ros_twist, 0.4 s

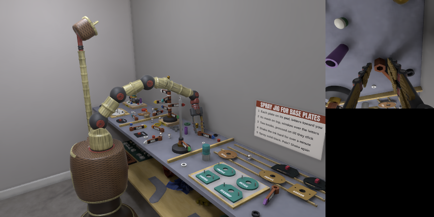R 782 -4 36, -2 -41 -91, 100 -5 0, 46. Base. Camera 23 -1661 761, 26 92 -28, 96 -29 -5

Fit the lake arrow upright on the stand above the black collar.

twist: {linear: {x: 0.000, y: -0.001, z: -0.001}, angular: {x: 0.00, y: 0.00, z: 0.00}}
gripper: {position: 0.022}
cmd_vel: {linear: {x: 0.000, y: 0.000}, angular: {z: 0.000}}
